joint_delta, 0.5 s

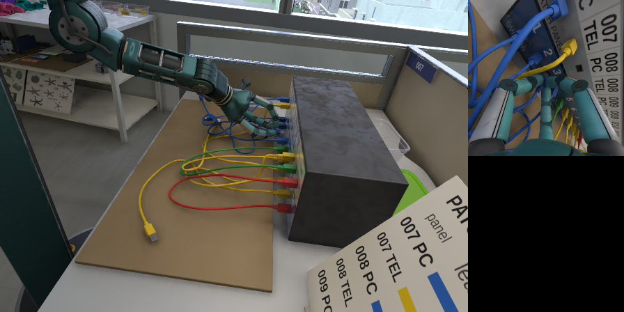R joints 28 -4 80 39 -39 29, 481 -199 62, 66 -59 -47, -36 -79 49, 10, tips 0 -14 152, 8 4 149, -14 8 152. Torso joints 762. Base. Camera -39 -687 442, 52 64 -57, 81 -59 7

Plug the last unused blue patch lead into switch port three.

R499508494497500504490t500505498i500500500m506496497 B500500500
